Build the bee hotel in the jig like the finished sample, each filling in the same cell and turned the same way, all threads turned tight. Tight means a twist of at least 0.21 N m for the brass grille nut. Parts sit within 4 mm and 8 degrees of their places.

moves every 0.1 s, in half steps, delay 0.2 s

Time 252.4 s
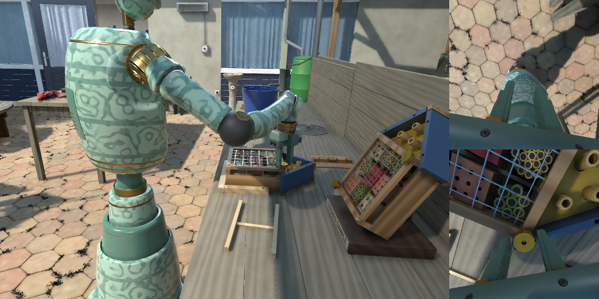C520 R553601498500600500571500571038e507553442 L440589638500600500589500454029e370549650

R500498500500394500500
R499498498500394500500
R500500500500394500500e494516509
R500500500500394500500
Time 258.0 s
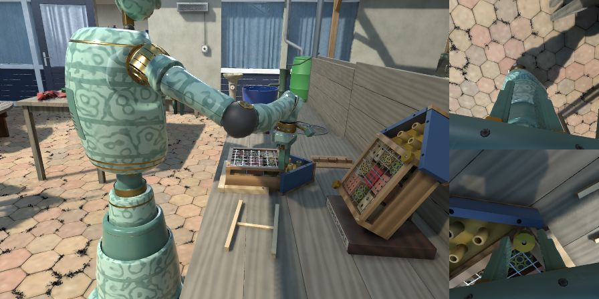C520 R553602498500600500472500404038e510546439 L440589638500600500589500454029e370549650

R498500501500394500500
R498500501498394501500
R499498498498394501500
R501498497500394500500
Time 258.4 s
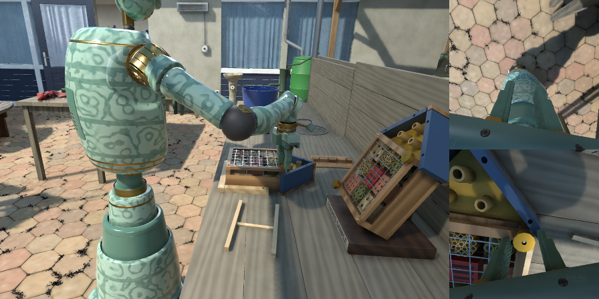C520 R552602498500600500549500413038e509548440 L440589638500600500589500454029e370549650

R500500500501394502500e495514503
R500500500501396502500
R498500501498396501500
R500498500500394500500
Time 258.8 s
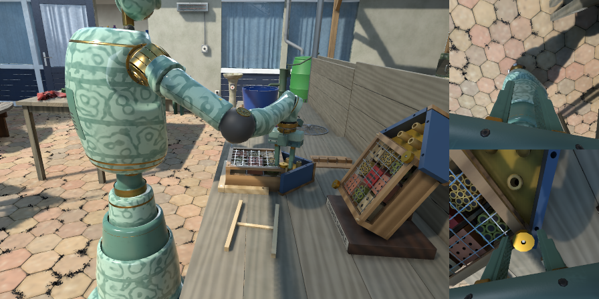C520 R553602498499600500596501472038e508550441 L440589638500600500589500454029e370549650

R499500498500394500500
R499500498500394500500e494514506
R500500500500394500500
R500498500500394500500
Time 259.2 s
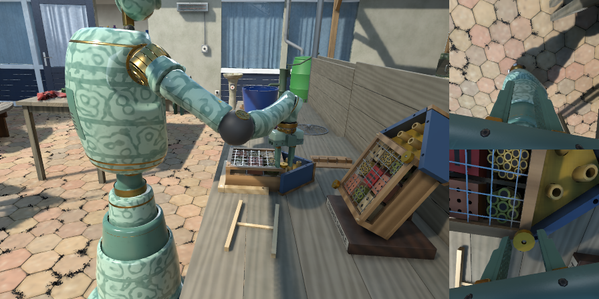C520 R553602498500600500582500557038e508552441 L440589638500600500589500454029e370549650

R500498500500396500500
R500500500500396500500
R500500500498394501500e494516509
R498498501499394503500
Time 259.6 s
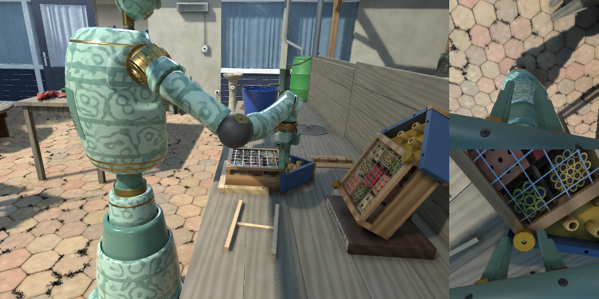C520 R553602498500600500528500596038e507554442 L440589638500600500589500454029e370549650

R497500499501394502500
R499500498500394500500
R500500500500394500500e496514508
R500500500501396502500
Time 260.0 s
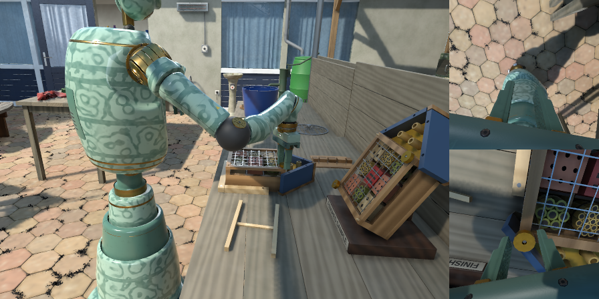C520 R553602498500600500451500587038e506556443 L440589638500600500589500454029e370549650

R500500500501396502500
R500498500500404500500
R499498498500442500500e496510508
R497500499500480500500
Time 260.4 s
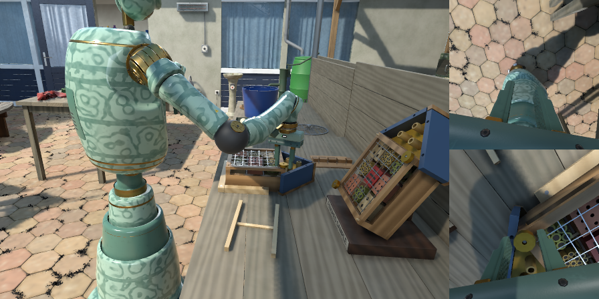C520 R553602498500600500405500530038e505559445 L440589638500600500589500454029e370549650

R500500500
hold
R500498500500500500485
hold
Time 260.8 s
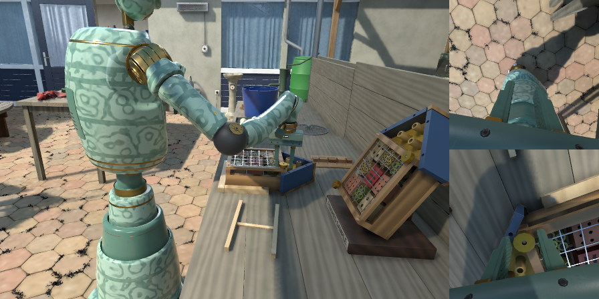C520 R553602498500600500402500522038e504560446 L440589638500600500589500454029e370549650

hold
hold
R499498498500510500492
R499500498499548498500
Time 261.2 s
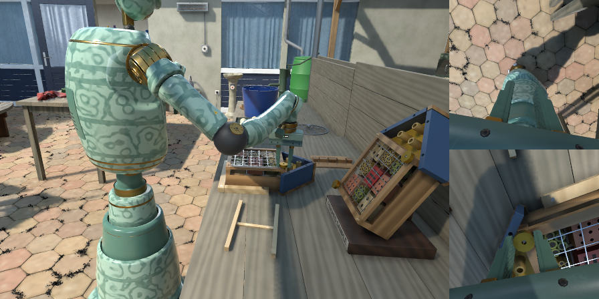C520 R553602498500600500402500521028e504560446 L440589638500600500589500454029e370549650

R499500498499586498500
R499500498500602500500
R500498500500606500500e504490495
R500498500499606498500
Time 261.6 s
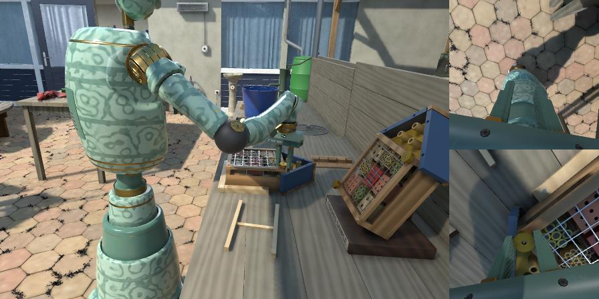C520 R553602498500600500426500568028e505557444 L440589638500600500589500454029e370549650

R500498500499606498504
R500498500499606498500
R500498500499606498500
R500498500499606498500e503492498
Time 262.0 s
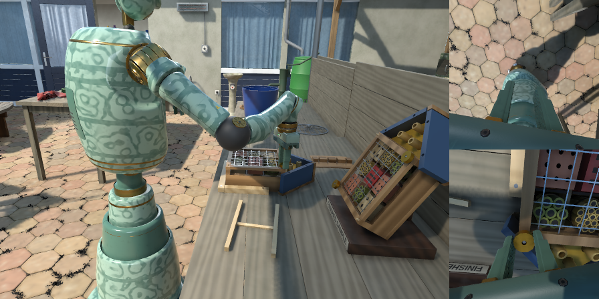C520 R552602498499600500496500600027e506555443 L440589638500600500589500454029e370549650

R499498498499606498500
R499500498499606498500
R499500498497606499500
R499500498497606499500
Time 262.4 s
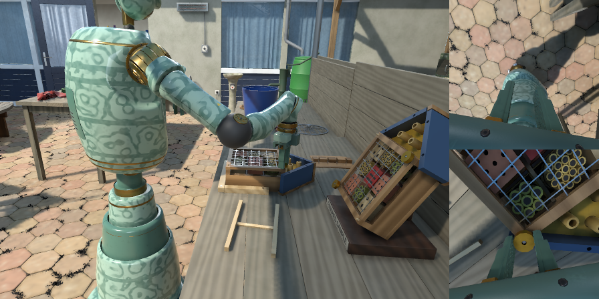C520 R553602498500600501568500573027e507553442 L440589638500600500589500454029e370549650

R499500498500606500500
R499500498500606500500e503496498
R499500498500606500500
R499500498499604498500
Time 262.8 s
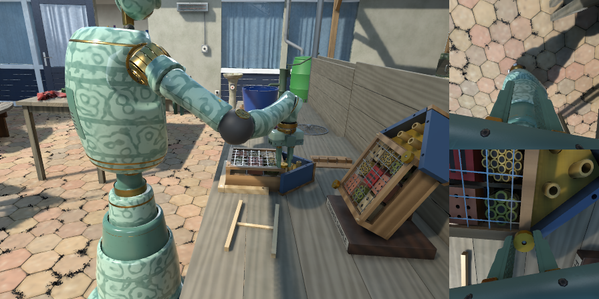C520 R553602498499600500600501503027e508551441 L440589638500600500589500454029e370549650

R499498498499604498500
R499500498499606498500
R499500498499606498500
R499498498499606498500
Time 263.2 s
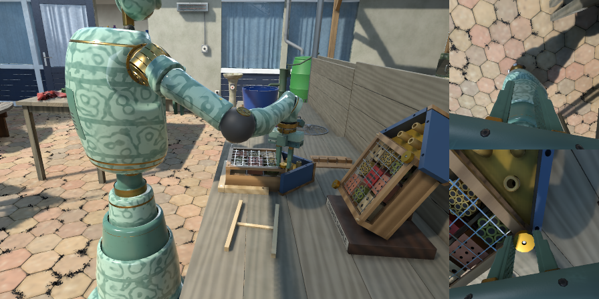C520 R553602498500600501573501432027e509548440 L440589638500600500589500454029e370549650

R499498498499606498500e502496499
R499498498499606498500
R499498498499606498500
R499500498500606500500
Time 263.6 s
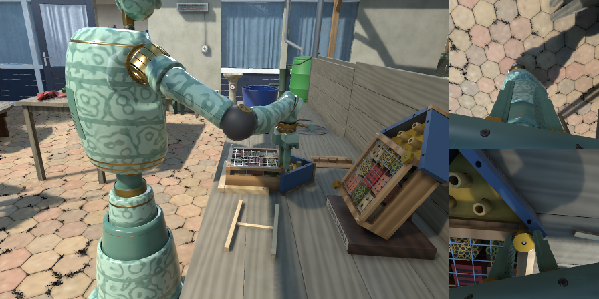C520 R553602498500600501504501400027e509547439 L440589638500600500589500454029e370549650

R499500498500606500500
R499500498499606498500
R499498498499596498511
R499498498500558500500
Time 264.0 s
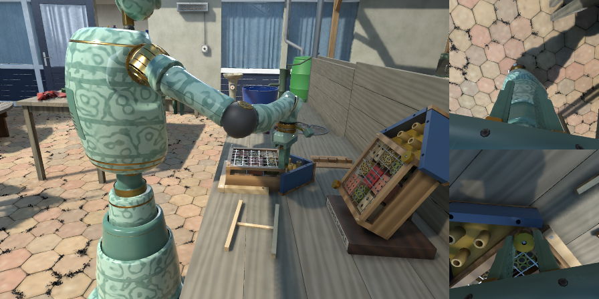C520 R553602498500600500432500427027e510545439 L440589638500600500589500454029e370549650

hold
R500500500500502500500
R498500501500490500500
R498500501500452500500
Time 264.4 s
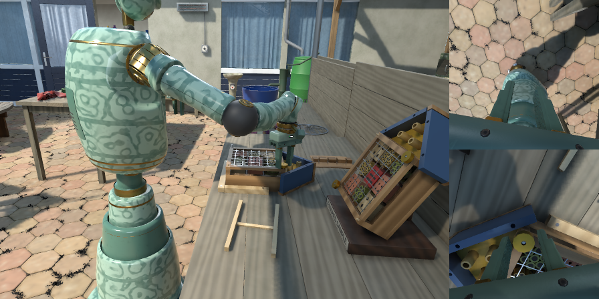C520 R553602498500600500415500447038e510544439 L440589638500600500589500454029e370549650

R500498500500414500500
R500500500500396500500e496514505
R500500500500394500500
R500500500500394500500
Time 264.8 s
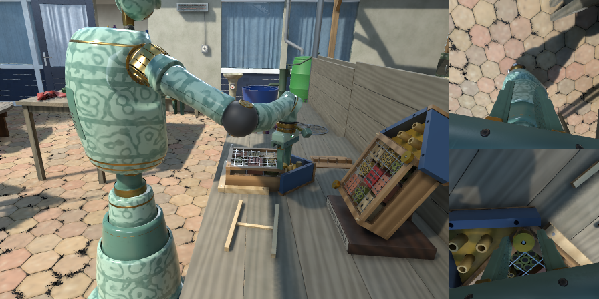C520 R553602498500600500454500411038e510546439 L440589638500600500589500454029e370549650

R500498500500394500500
R500498500498394501500
R497500499498394501500
R497500499501394502500e495514503
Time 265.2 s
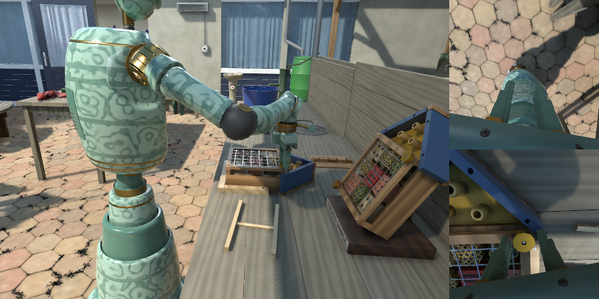C520 R553602498500600500530500405038e509547440 L440589638500600500589500454029e370549650

R500500500501394502500
R500500500500396500500
R500500500500396500500
R499498498500394500500
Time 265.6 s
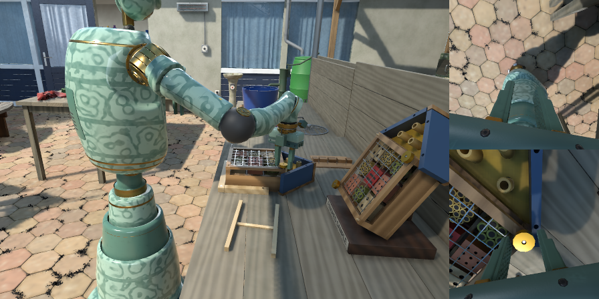C520 R553602498499600501589501454038e508550440 L440589638500600500589500454029e370549650

R499498498500394500500
R500498500500394500500e494514506
R500500500500394500500
R500500500500394500500
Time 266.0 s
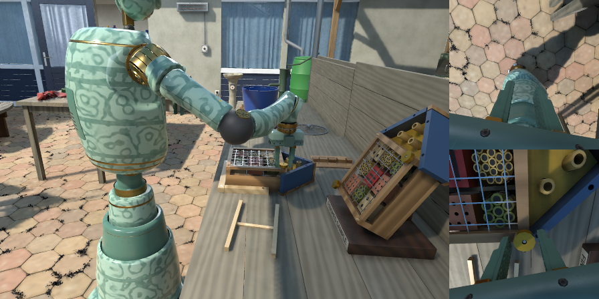C520 R553602498500600500595500530038e508551441 L440589638500600500589500454029e370549650

R499500498498394501500
R500500500500394500500
R500498500501396502500e494514506
R498498501500396500500
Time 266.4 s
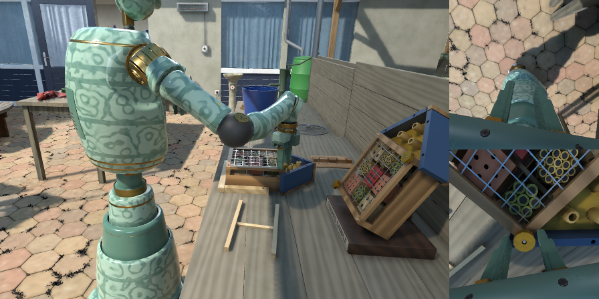C520 R553602498500600500546500589038e507553442 L440589638500600500589500454029e370549650

R498500501500394500500
R499500498500394500500
R499498498500394500500e494514506
R500498500500394500500
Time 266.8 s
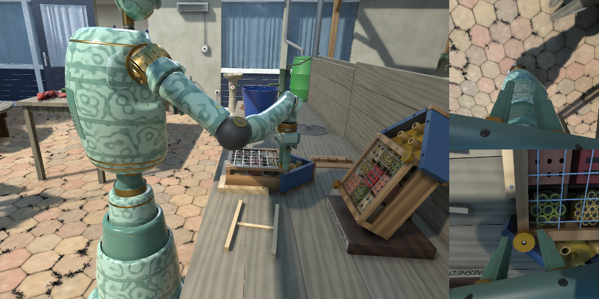C520 R553602498500600500470500595038e506556443 L440589638500600500589500454029e370549650

R500500500501396502500
R500500500501396502500
R500500500500404500500e494514509
R500500500500442500500
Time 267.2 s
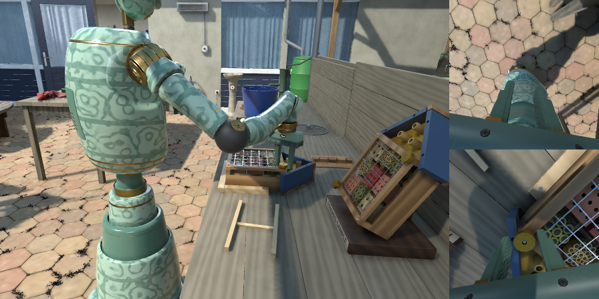C520 R553602498500600500411500546038e505558444 L440589638500600500589500454029e370549650

R498500501500480500500
hold
hold
R499498498500500500485
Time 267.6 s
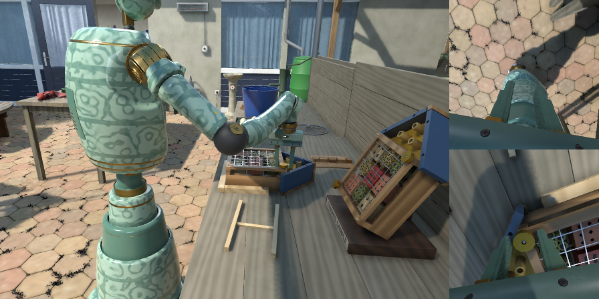C520 R553602498500600500402500522038e504560445 L440589638500600500589500454029e370549650

hold
hold
hold
R500500500500510500492
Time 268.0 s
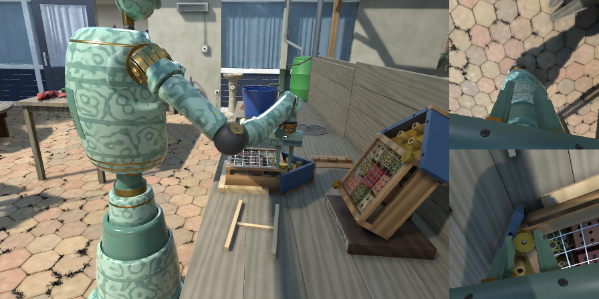C520 R553602498500600500402500521028e504560445 L440589638500600500589500454029e370549650

R500500500500548500500
R500500500500586500500
R500500500500604500500
R500500500500606500500e504490495
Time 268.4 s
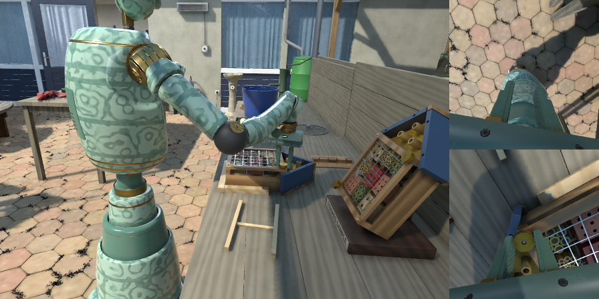C520 R553602498500600500415500552028e505558444 L440589638500600500589500454029e370549650

R500500500500606500500
R500500500499606498500
R500500500499606498500
R500500500500606500500e505492497
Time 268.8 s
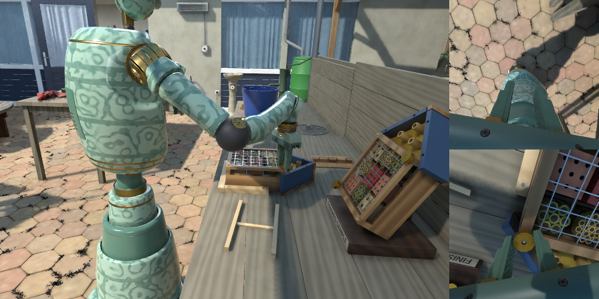C520 R553602498500600500477500597028e506556443 L440589638500600500589500454029e370549650

R500500500500606500500
R500500500500606500500
R500500500500606500500
R500500500500606500500
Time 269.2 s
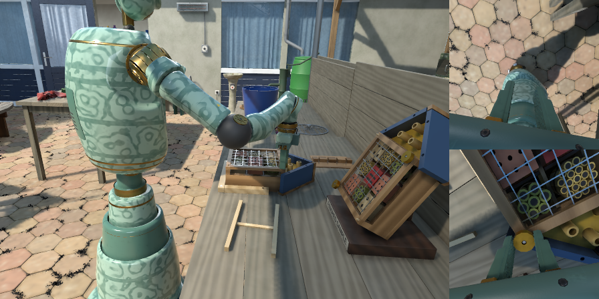C520 R553602498500600501553500585028e507553442 L440589638500600500589500454029e370549650

R500500500500606500500e501494497
R500500500500604500500
R500500500500606500500
R500500500500606500500
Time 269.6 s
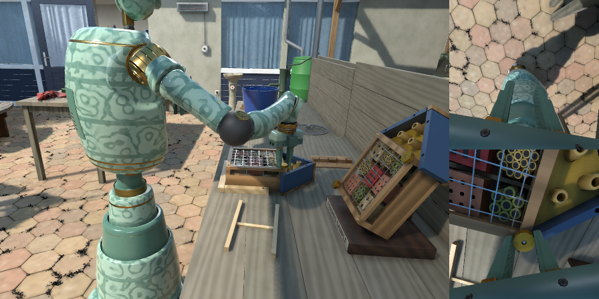C520 R553602498499600501597500523028e508551441 L440589638500600500589500454029e370549650

R500500500500606500500
R500500500499606498500
R500500500499606498500e502496499
R500500500500606500500
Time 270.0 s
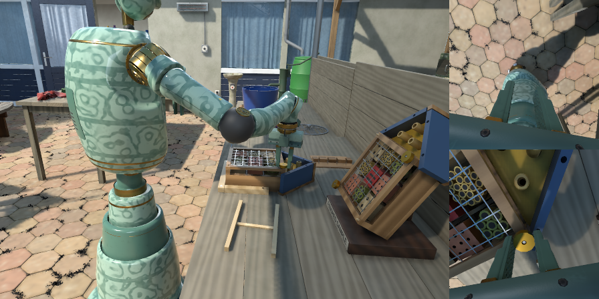C520 R553602498500600501585501447028e508549440 L440589638500600500589500454029e370549650

R500500500500606500500
R500500500500606500500
R500500500500606500500
R500500500499606498500
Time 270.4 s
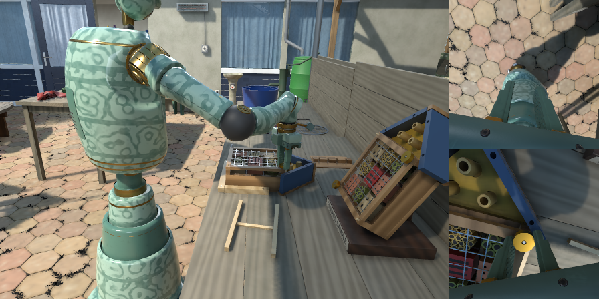C520 R553602498500600501513501401028e509547440 L440589638500600500589500454029e370549650

R500500500499606498500
R500500500500606500500e502498499
R500500500500606500500
R500500500500596500510
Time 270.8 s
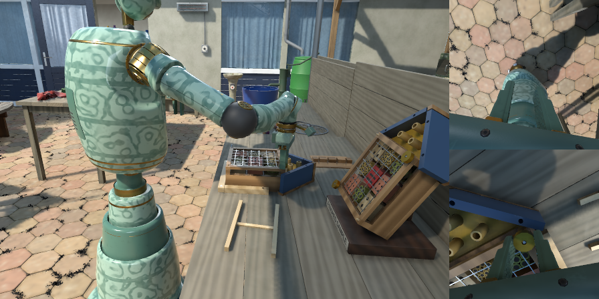C520 R553602498500600500447500415028e510546439 L440589638500600500589500454029e370549650

R500500500500558500500
hold
R499498498
R499498498500490500500
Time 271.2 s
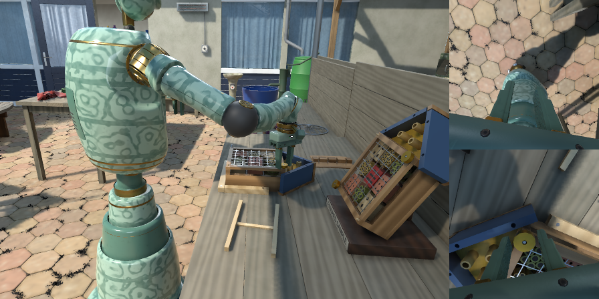C520 R553602498500600500415500447038e510545439 L440589638500600500589500454029e370549650

R499500498500452500500
R500500500500412500500
R500498500500396500500
R500498500500394500500
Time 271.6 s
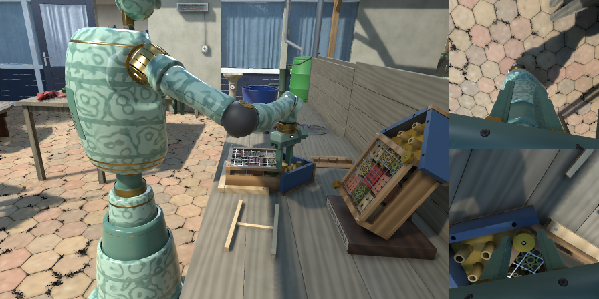C520 R553602498500600500437500422038e510545439 L440589638500600500589500454029e370549650

R498500501500394500500
R498500501500394500500e495514503
R500500500501392502500
R500500500501392502500
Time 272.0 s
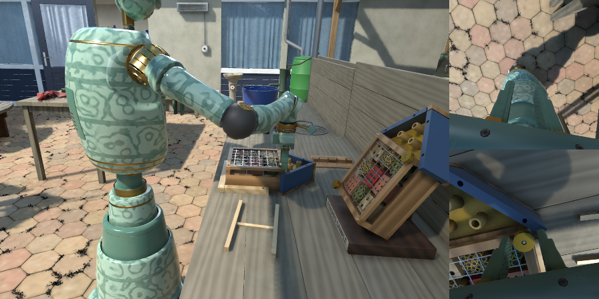C520 R553602498500600500511500401038e509547439 L440589638500600500589500454029e370549650

R499498498500394500500
R499498498500394500500
R500500500500394500500
R500500500500394500500e494514506
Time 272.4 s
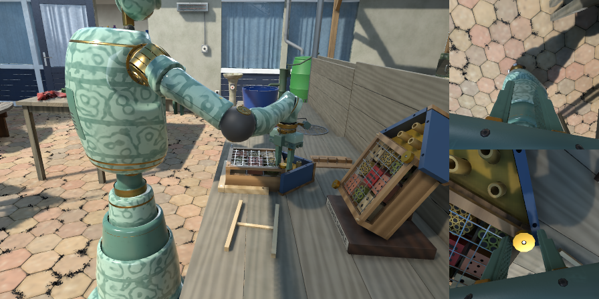C520 R553602498500600501584501446038e509549440 L440589638500600500589500454029e370549650

R500500500500394500500
R500500500500394500500
R499500498500394500500
R499498498500394500500
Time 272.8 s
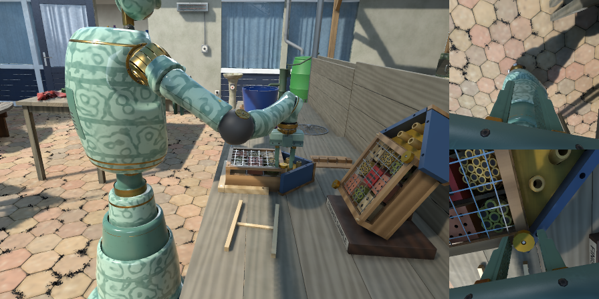C520 R553602498499600501599501512038e508551441 L440589638500600500589500454029e370549650

R498498501500392500500e494514506
R498500501500392500500
R499500498500394500500
R500498500500394500500
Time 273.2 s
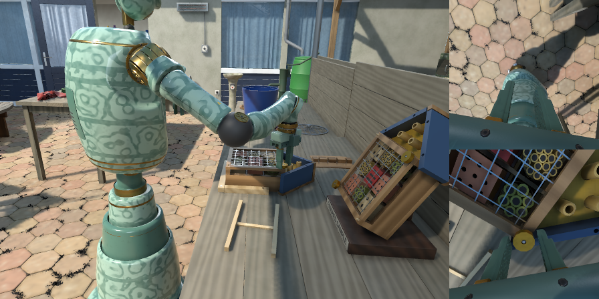C520 R552602498499600500560500580038e507553442 L440589638500600500589500454029e370549650

R500500500500394500500
R500500500500404500500e494516506
R499500498500442500500
R500498500500480500500
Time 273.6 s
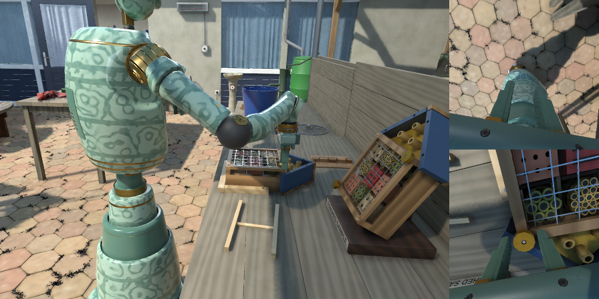C520 R553602498499600500489500599038e506555443 L440589638500600500589500454029e370549650

R500498500
R498500501500500500500
R497500499500500500485
hold
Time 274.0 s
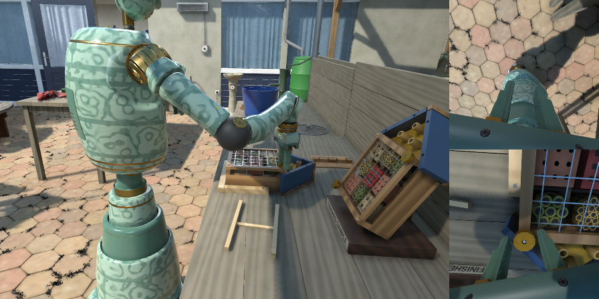C520 R553602498499600500480500598038e506556443 L440589638500600500589500454029e370549650

R500498500
hold
R500498500500510500492
R500498500500548500500
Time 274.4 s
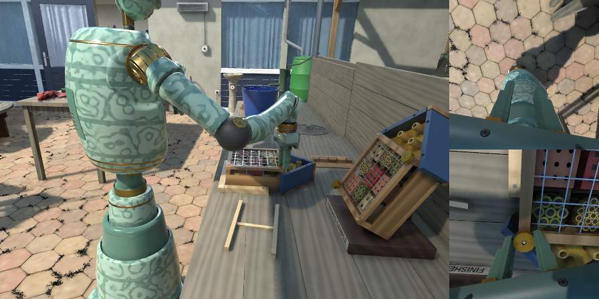C520 R552602498499600500480500598028e506556443 L440589638500600500589500454029e370549650

R500498500499586498500
R500498500499604498504
R500498500499606498500
R500498500499606498500e502494496
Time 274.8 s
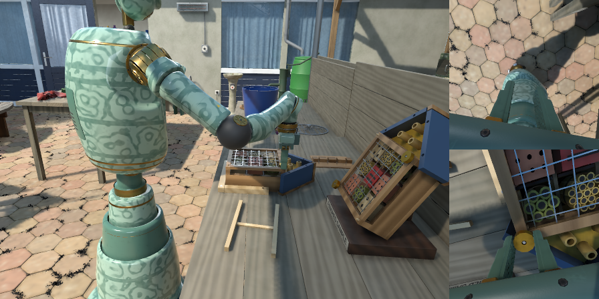C520 R552602498499600500532500595027e507554442 L440589638500600500589500454029e370549650

R499498498499606498500
R499498498499608498500
R499498498499608498500
R500498500499606498500
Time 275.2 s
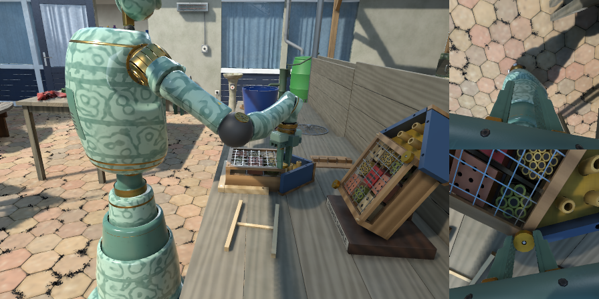C520 R553602498499600500590501543027e508552441 L440589638500600500589500454029e370549650

R500498500499606498500e502494499
R499500498499606498500
R499500498499606498500
R499500498499608498500
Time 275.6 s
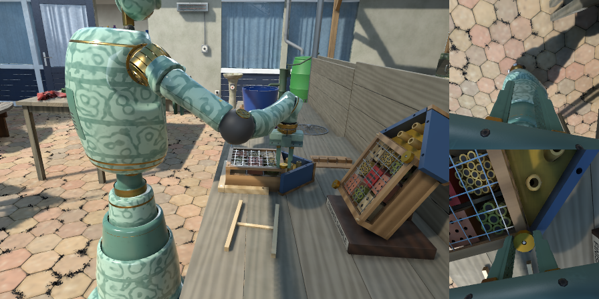C520 R553602498499600501594501467027e508550441 L440589638500600500589500454029e370549650

R499498498497608499500
R499498498497606499500
R499498498499606498500
R499498498498606497500e502496499
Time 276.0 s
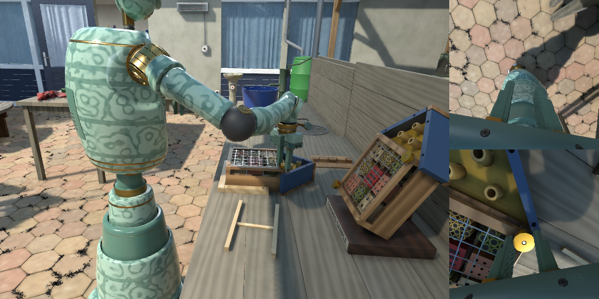C520 R553602498499600500542501409027e509547440 L440589638500600500589500454029e370549650

R499498498497606499500
R499498498497606499500
R499500498499606498500
R499500498499608498500
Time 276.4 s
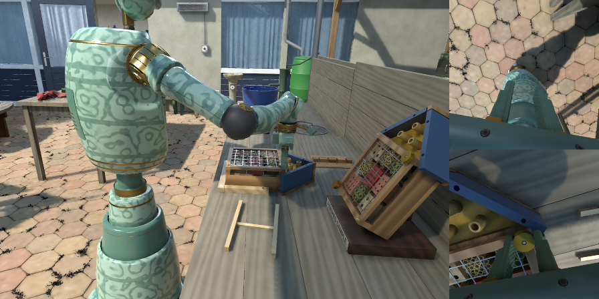C520 R553602498499600500465500406027e510546440 L440589638500600500589500454029e370549650

R499500498499598498511
R499500498500558500500
R500498500500520500500
R500498500
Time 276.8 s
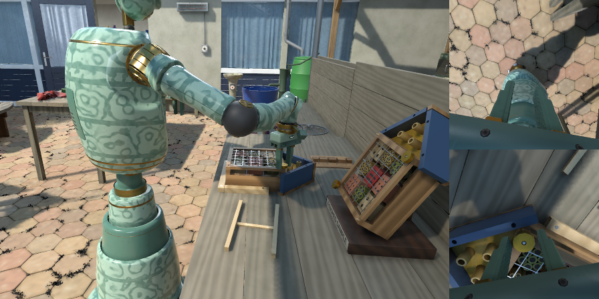C520 R553602498499600500416500446038e510544439 L440589638500600500589500454029e370549650

R498498501500490500500
R500500500500458500500
R500500500500426500500
R499500498500412500500e495512503
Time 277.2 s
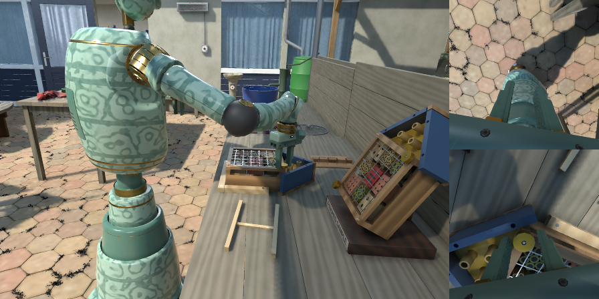C520 R553602498499600500423500437038e510544439 L440589638500600500589500454029e370549650

R499498498500410500500
R500498500500408500500
R498500501498408501500
R498500501499410503500
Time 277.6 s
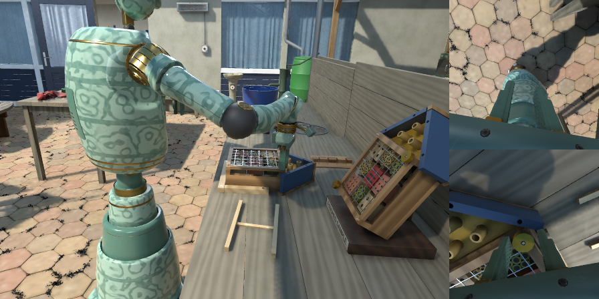C520 R553602498500600500478500402038e509546440 L440589638500600500589500454029e370549650

R500498500501410502500
R502498499500410500500
R499500498500408500500
R498500501501408502500e495514503
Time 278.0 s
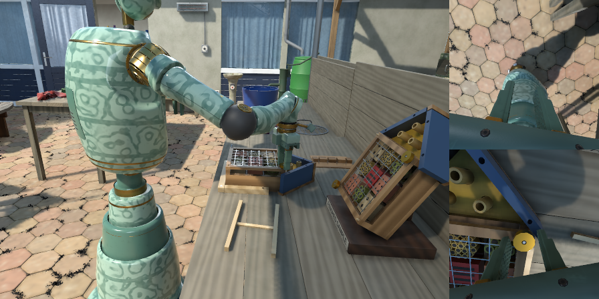C520 R553602498500600500544500410038e509547440 L440589638500600500589500454029e370549650

R500500500500418500500
R500500500500450500500
hold
hold
